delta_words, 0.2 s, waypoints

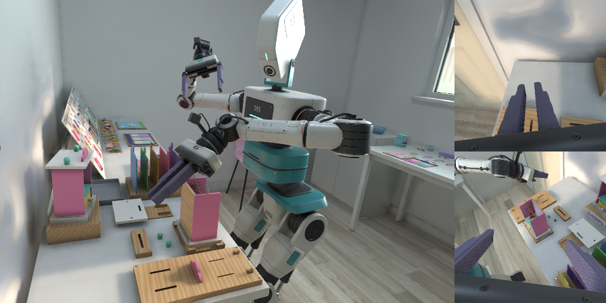R -82 127 1158, 11 64 -76, -92 35 16, 128. L -142 328 667, -63 61 -48, -61 0 80, 16. Base. Camera 1305, 3 29 96, 100 -9 0

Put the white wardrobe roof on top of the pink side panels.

R right 1 tipaway 0 L right 1 tipleft 1 B534501503
